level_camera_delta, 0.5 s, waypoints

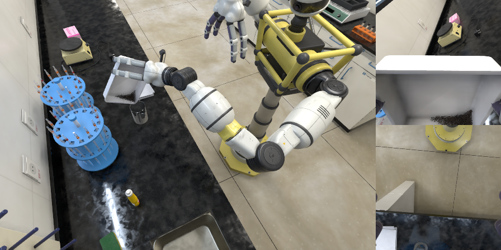R 191 632 962, 0 100 0, 51 0 -86, 202, tips 29 -117 235, 29 116 235, -29 116 235, -29 -116 235. L -272 720 860, -78 32 54, 60 64 48, 200, tips 29 113 235, 29 -112 235, -29 -109 235, -29 109 235. Camera 1079, 0 82 58, 100 -1 0

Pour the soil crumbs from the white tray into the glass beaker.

R500500500500500500500 L541514499502502523485t500479506i500525507m500539507r500465507
